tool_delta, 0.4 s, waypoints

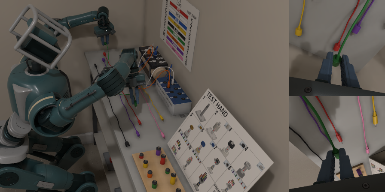R 1 849 1215, 16 93 -34, 98 -12 13, 10. L -194 845 1813, 1 96 27, -88 14 -46, 16. Base. Camera 951, 3 56 83, 100 -5 0

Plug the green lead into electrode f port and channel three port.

R526571458495541531490 L543439451508541470484 B500500500
